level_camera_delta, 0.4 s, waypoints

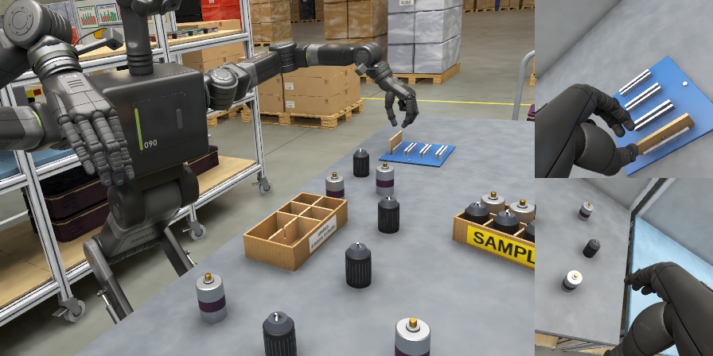R -255 203 632, 1 100 0, 66 0 -75, 96, tips 15 -12 123, 21 106 124, 4 106 125, -13 107 122, -28 104 102. L 364 372 1326, 0 100 0, -83 0 55, 15, tips 15 -32 124, 24 -62 126, 6 -62 125, -10 -40 66, -22 -39 59. Base. Camera 456, -3 36 93, 100 9 0

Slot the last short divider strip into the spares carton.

R500500500500500500500t500500500 L500540498500500500499t500500500i499500500m501500500r500500500l501500500 B500500500
